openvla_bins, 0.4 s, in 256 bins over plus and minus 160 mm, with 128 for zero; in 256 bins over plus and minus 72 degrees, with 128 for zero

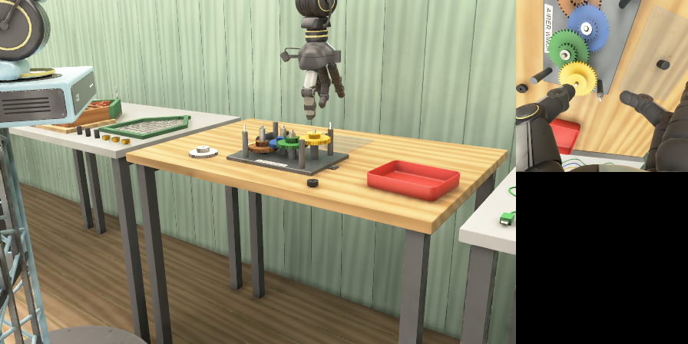R 165 -181 1335, 6 94 34, 43 -33 84, 71, tips 0 -56 176, 30 125 157, 0 38 167, -30 125 157. Base. Camera 387, -3 -95 -30

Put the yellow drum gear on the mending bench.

120 142 106 127 108 122 85 128 137 117 128 128 128 128 126 126 128 128 128 128 128 128
